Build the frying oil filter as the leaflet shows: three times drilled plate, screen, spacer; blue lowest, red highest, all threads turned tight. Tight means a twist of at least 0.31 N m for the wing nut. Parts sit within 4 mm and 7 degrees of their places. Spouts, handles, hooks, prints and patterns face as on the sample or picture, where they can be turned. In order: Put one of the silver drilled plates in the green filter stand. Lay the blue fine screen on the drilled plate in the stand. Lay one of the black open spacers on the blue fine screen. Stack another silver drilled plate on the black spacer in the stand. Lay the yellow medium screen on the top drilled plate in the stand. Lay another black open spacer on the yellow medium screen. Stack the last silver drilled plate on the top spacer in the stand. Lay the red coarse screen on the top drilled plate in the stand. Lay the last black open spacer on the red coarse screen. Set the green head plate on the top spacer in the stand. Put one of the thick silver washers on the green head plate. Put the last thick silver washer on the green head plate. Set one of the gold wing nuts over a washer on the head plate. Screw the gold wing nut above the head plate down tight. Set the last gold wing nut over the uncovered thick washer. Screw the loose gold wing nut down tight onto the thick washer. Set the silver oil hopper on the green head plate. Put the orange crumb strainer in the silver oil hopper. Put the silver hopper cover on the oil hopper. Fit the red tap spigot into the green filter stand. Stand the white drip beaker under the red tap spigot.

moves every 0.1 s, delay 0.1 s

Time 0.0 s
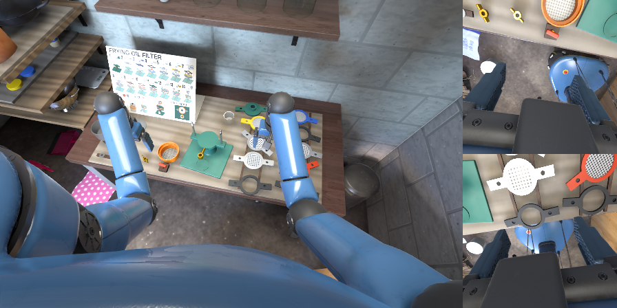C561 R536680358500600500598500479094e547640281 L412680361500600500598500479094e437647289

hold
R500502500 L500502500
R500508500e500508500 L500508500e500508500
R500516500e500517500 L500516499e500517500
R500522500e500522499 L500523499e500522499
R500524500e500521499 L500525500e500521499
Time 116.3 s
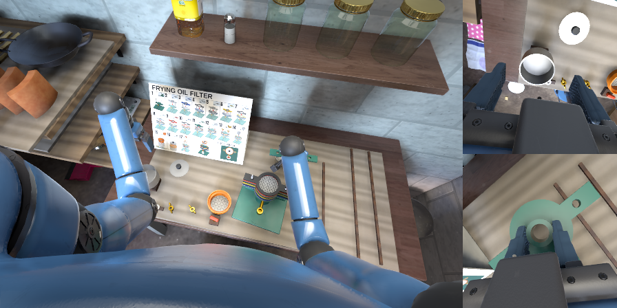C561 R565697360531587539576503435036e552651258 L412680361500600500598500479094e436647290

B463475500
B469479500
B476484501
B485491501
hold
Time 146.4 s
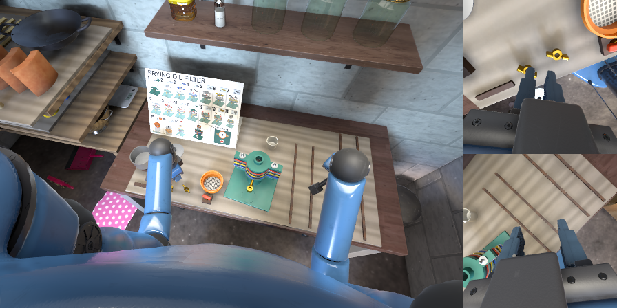C561 R585660320536588530564500423050e554654237 L442716343500600500564500423002e448653264

L499500500500501500540
L492503498500504500540
L483507495500507500540
L477513493500510500540
L476517493500513500540
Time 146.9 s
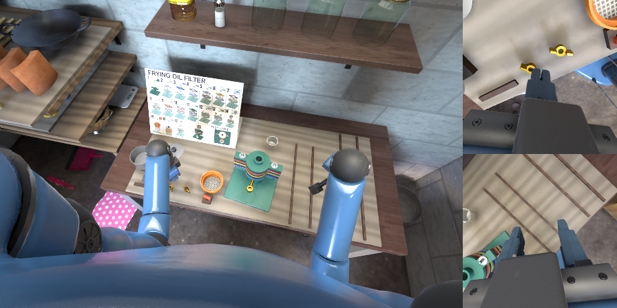C561 R585660320536588530564500423050e554654237 L437718342500600500557500418016e447653263

L483516496500511501539
L492512498500507501500
L498506499500504500500
hold
hold
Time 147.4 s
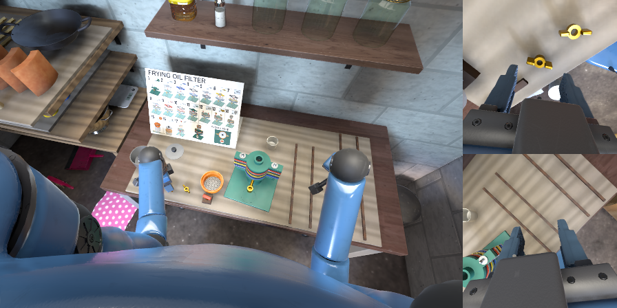C561 R585660320536588530564500423050e554654237 L431725341500600500544500410062e447653263

L500500500
L500502500
L500509500500503500500
L500517500500506501500
L500521500500505501500
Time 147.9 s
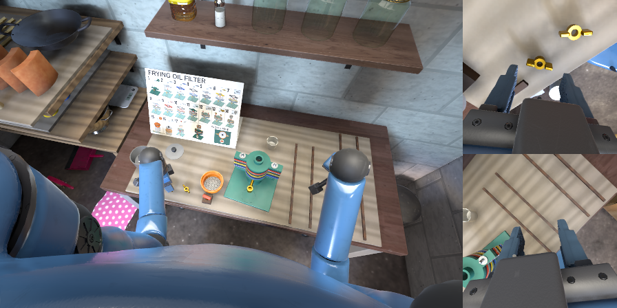C561 R585660320536588530564500423050e554654237 L431727341500600500542500409062e447653264

L500520500
L500515500
L500511500500500500460
L500506500500500500460
L500502500501500500460
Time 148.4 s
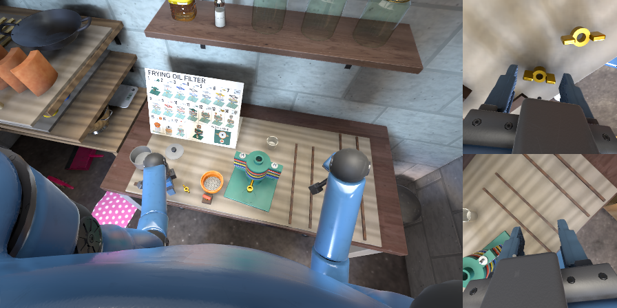C561 R585660320536588530564500423050e554654237 L431736341499600499539500408062e446653266

hold
L500500499500500500460
L500500500500500500460
L500500500500500500490
L500500500500500500490
L500499500500500500490
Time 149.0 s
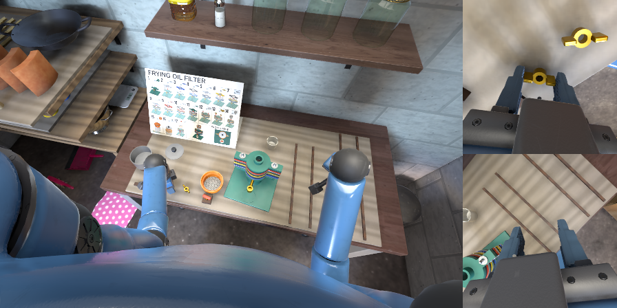C561 R585660320536588530564500423050e554654237 L431737341499600500539501408045e446653266

L500493500
L500486500500498500500
L503481500500494500500
L507478501500490500500
L514475503500486499500
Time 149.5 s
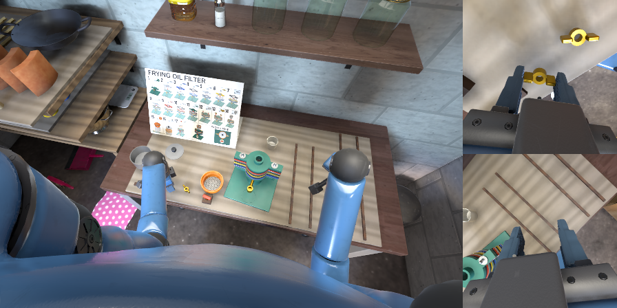C561 R585660320536588530564500423050e554654237 L432729341499600501546501411045e447653264

L521473505500484499500
L528474506499483500500
L531475507499482500500
L533476508500482499500
L535476509500482499500
